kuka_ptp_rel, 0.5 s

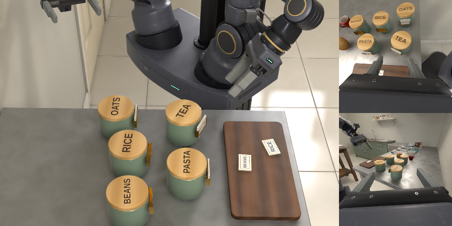R joints 4 8 -4 120 75 68 45, 411 -77 202, 28 95 -11, 96 -27 10, 110. L joints 87 -23 22 114 43 78 53, 303 374 166, 57 -32 -76, -69 -69 -22, 64. Torso joints 447. Camera 1056 937 903, -52 -53 -67, -72 70 0

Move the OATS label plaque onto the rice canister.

R: PTP_REL {A1 -0.02, A2 -0.09, A3 0.01, A4 -0.05, A5 -0.04, A6 0.01, A7 0.15}
L: PTP_REL {A1 2.11, A2 11.26, A3 21.74, A4 -8.00, A5 -19.47, A6 -3.60, A7 11.95}
